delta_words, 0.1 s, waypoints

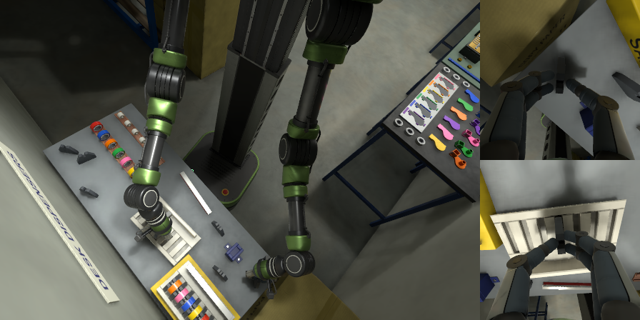R -115 992 187, -5 100 0, -73 -4 68, 7, tips 0 -11 145, 12 13 146, -12 13 146. L 247 1014 35, 0 99 -15, -100 0 3, 18, tips 0 18 145, 12 -17 146, -12 -17 146. Base. Camera 1916, 15 89 44, 99 -17 0

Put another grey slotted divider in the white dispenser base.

R left 1 down 6 near 1 tipnear 4 tipleft 4 close 7t500508497i500494498m500493497 L left 1 open 1t500500500i500500500m500500500 B501499500
